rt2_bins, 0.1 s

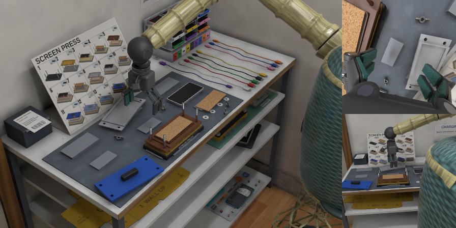R 756 72 85, -1 0 -100, 100 -9 -1, 105. Base. Camera 80 1346 1107, 33 -74 -59, -91 -40 0

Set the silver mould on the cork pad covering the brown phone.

0 145 123 127 127 127 135 15 128 128 128
